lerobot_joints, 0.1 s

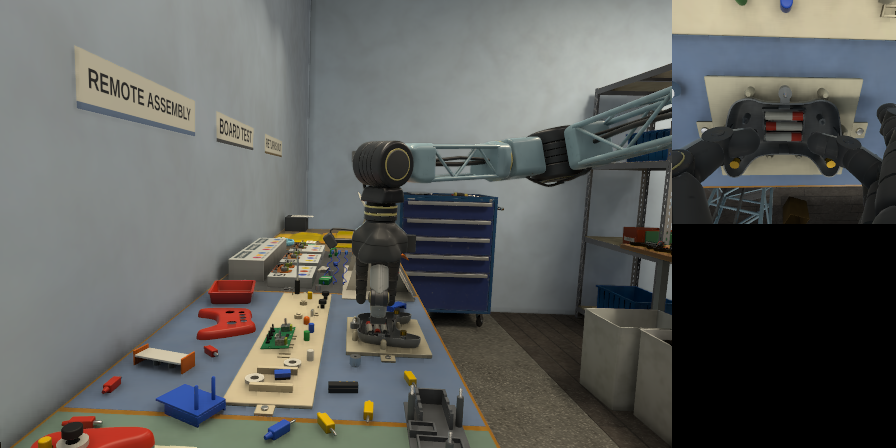R joints 97 101 82 114 -104 88 126, 490 -401 846, -1 -3 -100, -32 -95 3, 46, tips 0 -36 158, 30 102 173, 0 33 161, -30 100 174. Torso joints 615. Camera 775 347 1103, -26 -96 -11, -97 26 3
{"j1.pos": 97.2, "j2.pos": 100.5, "j3.pos": 81.8, "j4.pos": 113.6, "j5.pos": -104.4, "j6.pos": 87.9, "j7.pos": 126.4, "grip.pos": 30, "thumb_x.pos": 0.0, "thumb_y.pos": -35.6, "thumb_z.pos": 158.4, "index_x.pos": 30.3, "index_y.pos": 102.4, "index_z.pos": 172.8, "middle_x.pos": 0.0, "middle_y.pos": 33.3, "middle_z.pos": 161.1, "ring_x.pos": -30.3, "ring_y.pos": 99.7, "ring_z.pos": 173.5, "t1.pos": 614.7}

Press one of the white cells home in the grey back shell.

{"j1.pos": 96.9, "j2.pos": 99.7, "j3.pos": 83.0, "j4.pos": 114.9, "j5.pos": -103.1, "j6.pos": 88.9, "j7.pos": 127.6, "grip.pos": 40, "thumb_x.pos": 0.0, "thumb_y.pos": -45.7, "thumb_z.pos": 172.4, "index_x.pos": 30.3, "index_y.pos": 118.2, "index_z.pos": 161.8, "middle_x.pos": 0.0, "middle_y.pos": 40.2, "middle_z.pos": 173.1, "ring_x.pos": -30.3, "ring_y.pos": 119.7, "ring_z.pos": 160.5, "t1.pos": 615.7}
